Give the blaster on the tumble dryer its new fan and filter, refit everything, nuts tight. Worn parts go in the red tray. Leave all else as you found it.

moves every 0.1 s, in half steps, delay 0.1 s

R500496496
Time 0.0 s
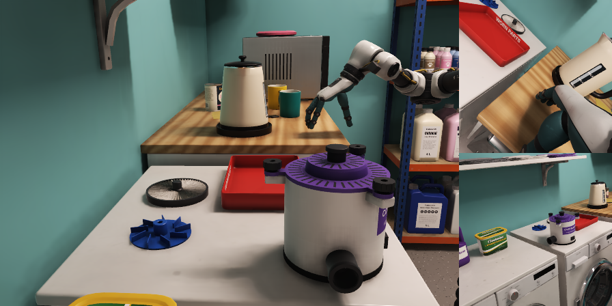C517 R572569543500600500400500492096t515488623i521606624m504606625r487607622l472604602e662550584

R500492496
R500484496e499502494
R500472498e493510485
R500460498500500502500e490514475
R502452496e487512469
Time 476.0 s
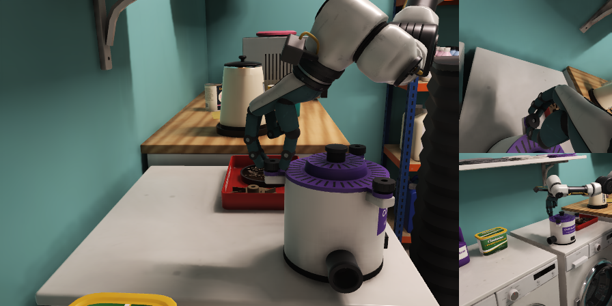C517 R514549398500600500424500564024t512527624i525565625m506568626r490543556l478541551e583511445

Rt502490500i500511500m500509500r500498504l501498502
Rt502492500i499509500m500505500r500499504l500498505
Rt502496500i499505500r500499507l500499504
Rr500499505l500500503
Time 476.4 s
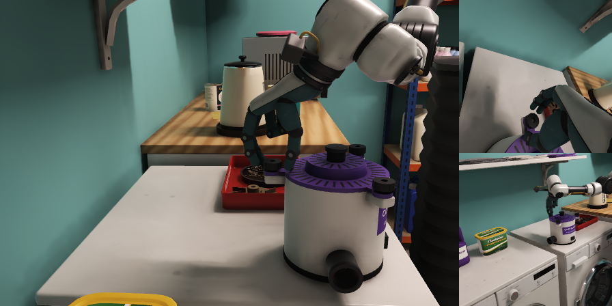C517 R514550398500600500423500564041t514519625i524575625m506575626r490541561l478539555e583511445

Rr500499505l500501503
Rr500500502
Rr500500502l501500502
hold
R502498500
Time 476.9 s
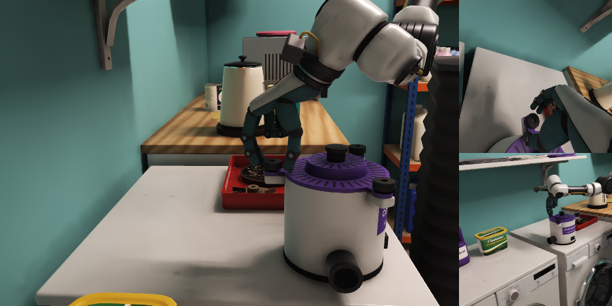C517 R514549398500600500423500564041t515519625i524575625m506575626r490540566l479540558e583511445

Rl500500501
hold
Rl500499501
R504492502
R504486502500498500500
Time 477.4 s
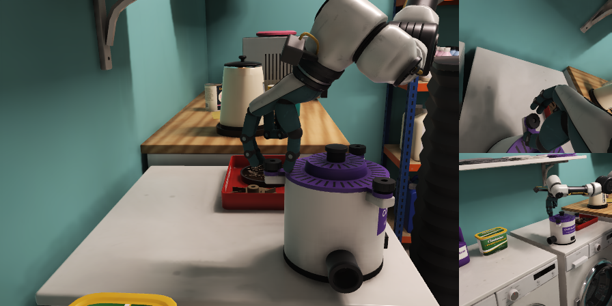C517 R513550398500600500423500564041t515519625i524575625m506575626r490540566l478539559e583511445

R504478502
R504470502500496500500
R506456503500490500500
R510438505500478500500
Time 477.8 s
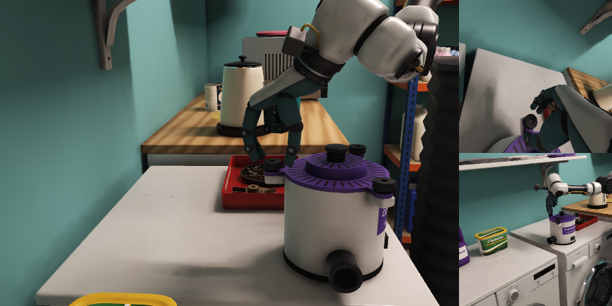C517 R514546398500600500422501563041t515519625i524575625m506575626r490540566l478539560e583511445

R516430506500468500500
R521436508500462500500
R523448508500460500500
R525458511500458500500
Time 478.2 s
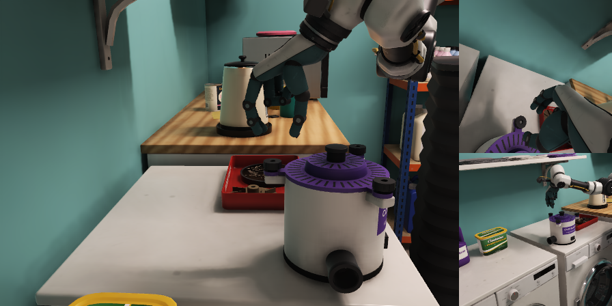C517 R516534399500600500411501545041t515519625i524575625m506575626r490540566l478539560e584516448

R525464511500458502500
R525468511500458502500
R525472511500456500500
R525474511500456500500
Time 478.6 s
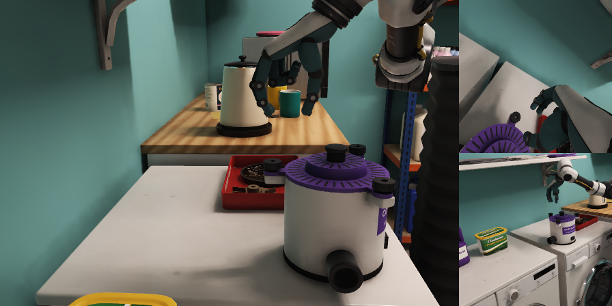C517 R521528400500600500402500518041t515519625i524575625m506575626r490540566l478539560e585521453

R525478511500458500500
R525480511500460500500
R525480511500458500500
R525482511500458500500
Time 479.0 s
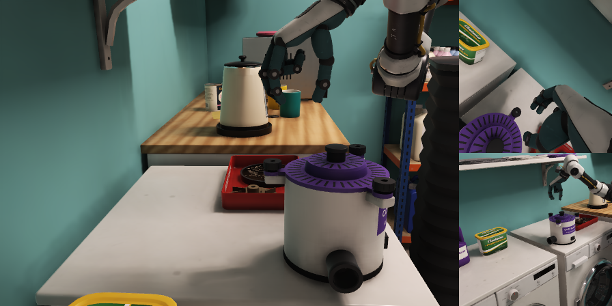C517 R525525402500600500400500490041t515519625i524575625m506575626r490540566l478539560e585525458

R527484513500458500500
R527486513500458500500
R529486513500458500500
R529488513500458500500
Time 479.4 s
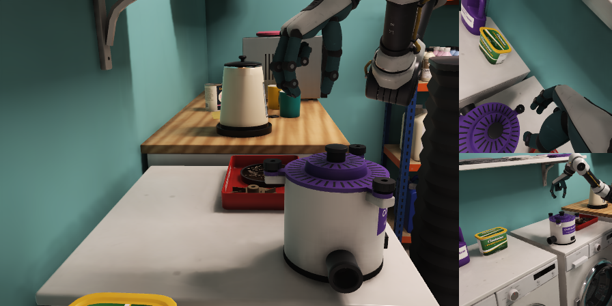C517 R529522404500600500407500462041t515519625i524575625m506575626r490540566l478539560e583528463

R529490513500458500500
R529492513500458500500
R529494515500458500500
R529496515500458500500
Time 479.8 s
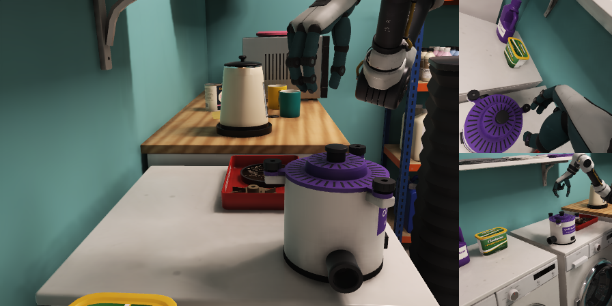C517 R534521406500600500421500438041t515519625i524575625m506575626r490540566l478539560e579530470

R529498515500458500500
R529500513500458498500
R529502513500458498500
R529504515500458498500
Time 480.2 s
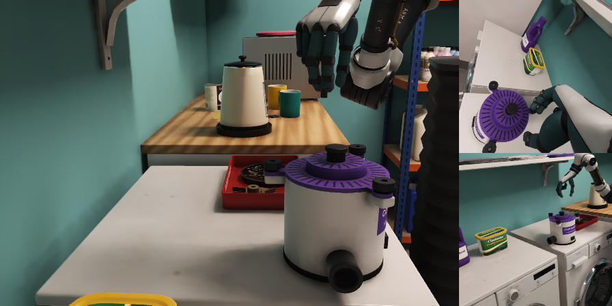C517 R539521409500600500442500419041t515519625i524575625m506575626r490540566l478539560e573530480

R531506515498458500500
R531508515498458500500
R531512515498458500500
R531516515500458500500
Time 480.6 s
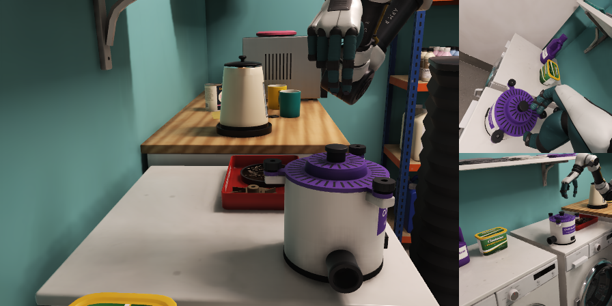C517 R545523412500600500467500406041t515519625i524575625m506575626r490540566l478539560e565528494

R533524515500460500500
R533532515500462498500
R529542515500468498500
R519544510500476500500
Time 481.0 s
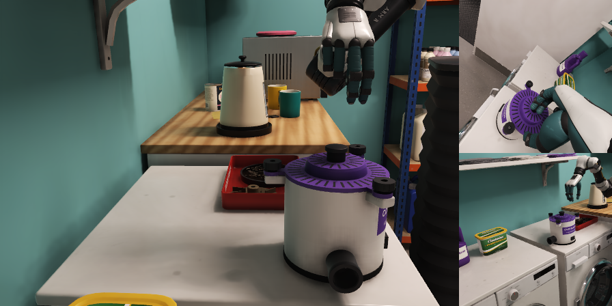C517 R550529415500600500493500400041t515519625i524575625m506575626r490540566l478539560e560524506

R512544505500484500500
R506538501498490500500
R504526498
R502510498
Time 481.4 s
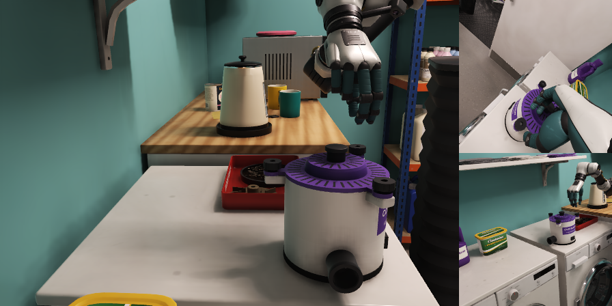C517 R552537416500600500503500400041t515519625i524575625m506575626r490540566l478539560e562525511

R502500498500500500500
R502498498
hold
hold
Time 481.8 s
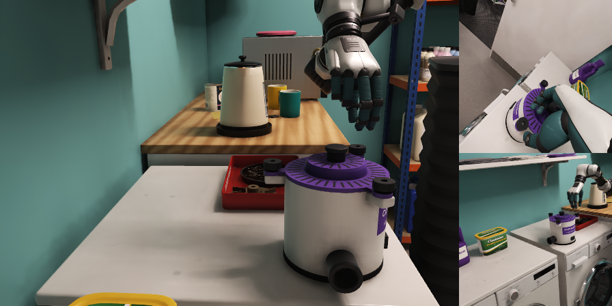C517 R552538416500600500503500400041t515519625i524575625m506575626r490540566l478539560e562526510

hold
hold
R502498498
R502498496
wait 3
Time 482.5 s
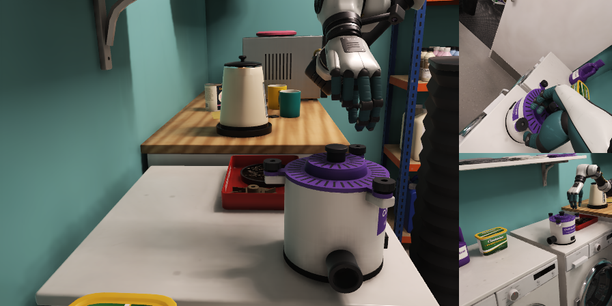C517 R552538416500600500503500400041t515519625i524575625m506575626r490540566l478539560e563526510

R502514498
R502530496
R504544496
R504542498
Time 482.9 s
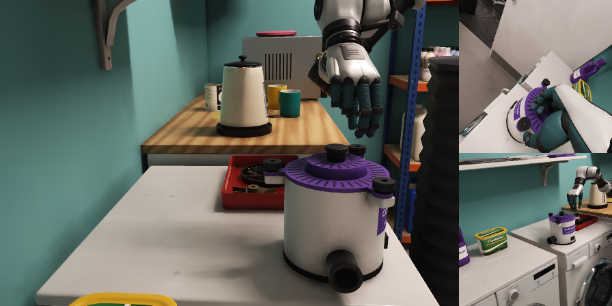C517 R552543415500600500503500400041t515519625i524575625m506575626r490540566l478539560e566529510

R502536500
R502526500t500506500i500495500m500494500
R502514498
Rt500505500i500495500m500494500
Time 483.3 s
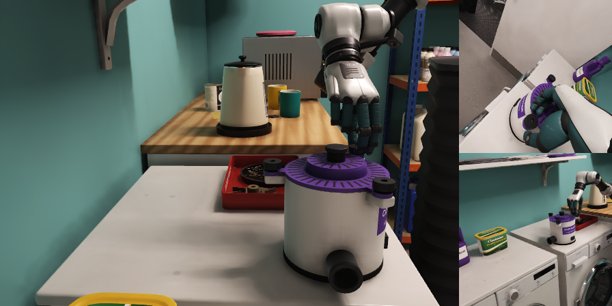C517 R552549415500600500503500400032t515523625i524571625m506570626r490540566l478539560e569532510

Rt500505500i500495500m500494500
Rt500505500i500495500m500494500
Rt500505500i500495500m500494500
Rt500500499i500495500m500499499
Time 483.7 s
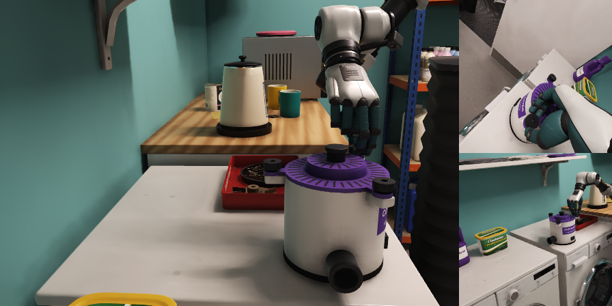C517 R552550415500600500503500400023t515527625i524565625m506565626r490540566l478539560e569532510

Ri500495500
Rt501508498i499498499m500495498
Rt502518496i499495498m500491497r500500497l501501498
Rt502522494i498493497m500489496
Rr500500497l501501497
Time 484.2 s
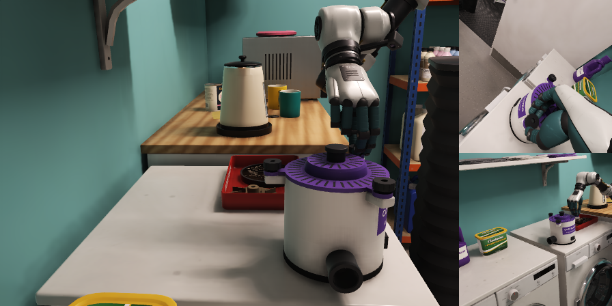C517 R552550415500600500503500400021t515528624i524563625m506564625r490540564l479540558e569532510

Rt501519495i499492498r500500497
Rr500500497l501500498
R502496498500510500500t502520494i499491497r500500497l500500498
R504498498500530500500t502522493m499489496r500500497l500500498
R504498498500546500500i498491497l500500498
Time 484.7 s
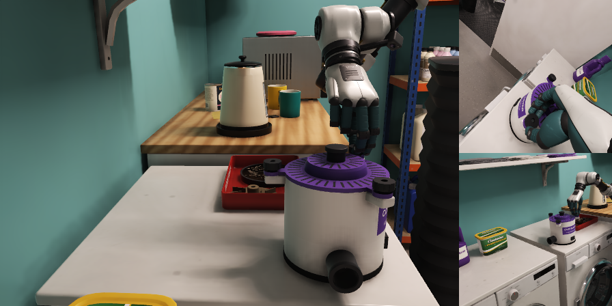C517 R552550415500600500499500400020t515528624i524563625m506564625r490540561l479540555e572533509

R504496498502554500500t503524492i498491497m499488495r500501497l500501498
R502496498502556500500t506526491i498490497m500486494l500501498
R500498498502556500500t508528489i498489496m500484493l500501498
R500498500500548502500t510529489r500501499
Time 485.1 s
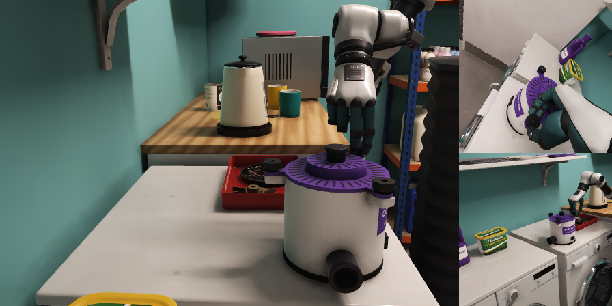C517 R552550415501600500465500406019t510529624i524561625m507565626r490541557l478541552e585541502

R502496500500536502500l500501499
R502498500500494500500t512529490m498483493r500501499
Rt514528490r500501499
hold
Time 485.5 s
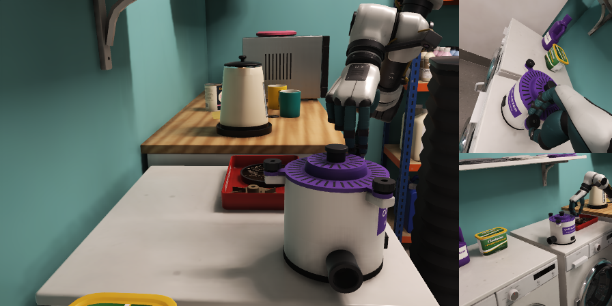C517 R552550415500600500454500411019t509529624i525561624m507565626r490542556l478542551e587542501

hold
hold
Rt510522493i498492497m499487495
R502496498502500502500t504508498i499497499m500495498
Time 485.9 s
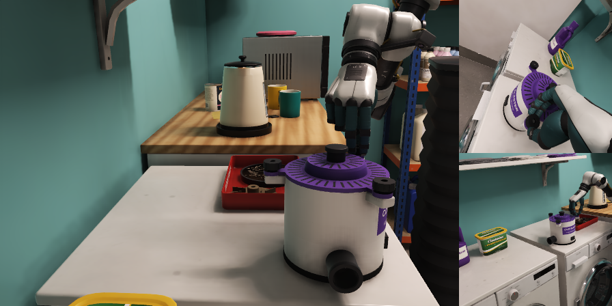C517 R552550415501600500457500410019t511529624i525561624m507565626r490542556l478542551e587542501

Rt500499500i500501500m500501500
Rt500497500i500503500m500503500
R502498500t501496500i500505500m500505500
Rt503490500i500513501m500510500r500500503l500498503
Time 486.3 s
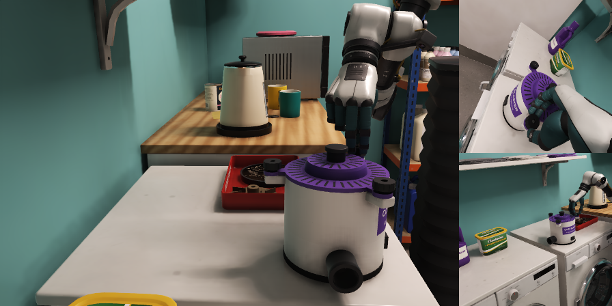C517 R552550415500600500457500410026t510525624i525565625m507568626r490542556l478542551e588542500

Rt504492500i499509501m499507500r500499504l500499503
Rt503496500r500498507l501498506
Rt502500500i499501500r500499504l501500504
R504494498t501501500r499500503l500500503
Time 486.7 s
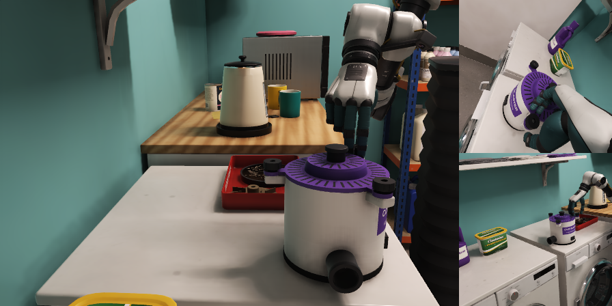C517 R552550415500600500457500410041t514518624i524574626m506575626r490541563l479540556e588542500

R504486498r500500502l500500502
R502478500500502500500r500500502
R502470500r500500502
R502452498500502500500t501488500i500512500m500511499l500500501
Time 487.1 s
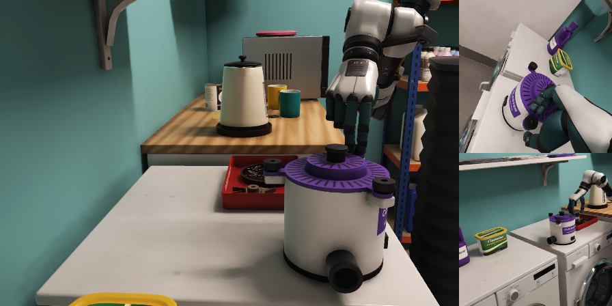C517 R552547415500600500456500410041t514519624i524574625m506575626r490541565l478540558e587542499

R502428496500502500500t501485500i500515500m500515499r500499501
R502410498l501499501
R502406498500502500500m500505500
R502416500
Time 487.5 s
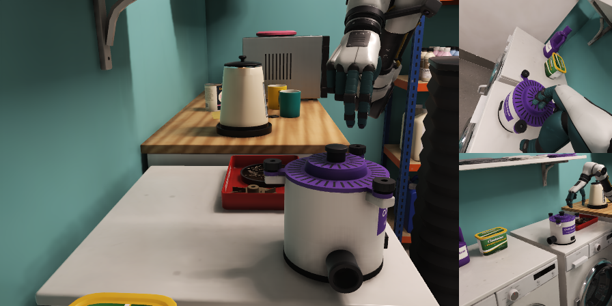C517 R552532415500600500455500411069t515505624i524589626m506589625r490540566l479539560e581538491

R502432500
R502450500
R504466498
R504476498
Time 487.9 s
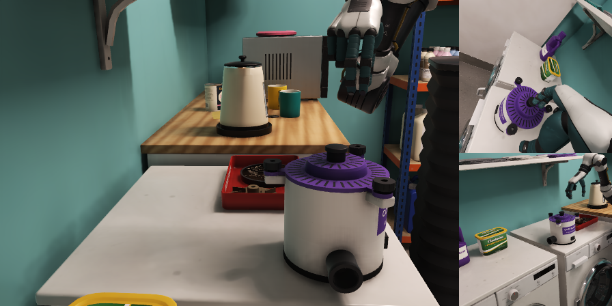C517 R552522415500600500454500411070t515504624i524589626m506589625r490540566l479539560e576534485

R504484500
R504486500
hold
hold
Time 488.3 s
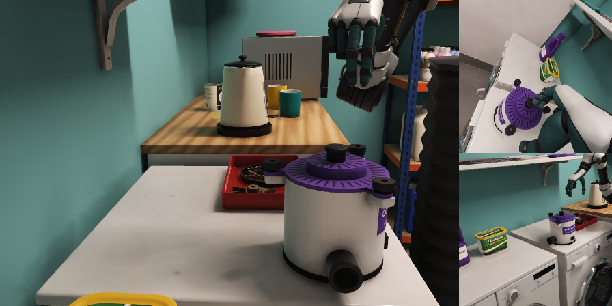C517 R552520415500600500454500411070t515504624i524589626m506589625r490540566l479539560e576533484

hold
hold
hold
hold
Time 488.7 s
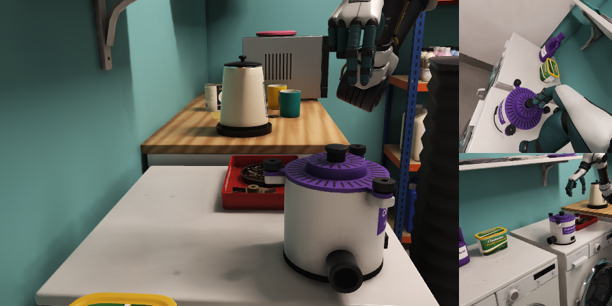C517 R552520415500600500455500411070t515504624i524589626m506589625r490540566l479539560e576533484

hold
hold
hold
hold
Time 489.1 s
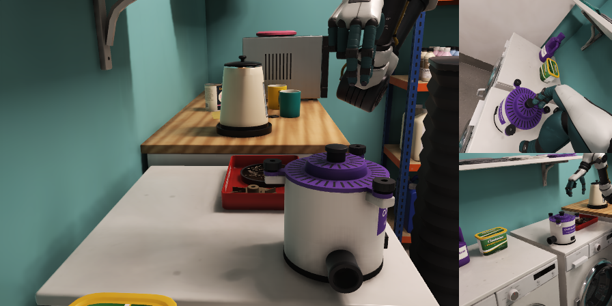C517 R552520415500600500455500411070t515504624i524589626m506589625r490540566l479539560e576533484

done
